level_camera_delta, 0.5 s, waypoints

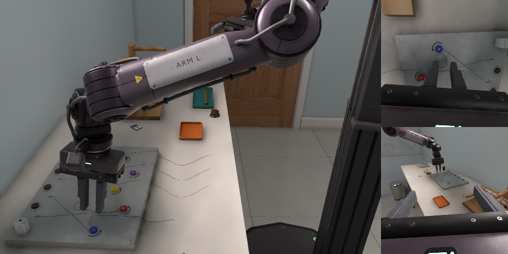R 133 288 1189, -52 7 -85, -85 -10 51, 110. L -194 468 542, -12 99 -9, -98 -10 17, 21. Base. Camera 1327, 0 48 88, 100 0 0

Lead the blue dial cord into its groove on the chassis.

R500500500 L535466501480534511565 B500500500
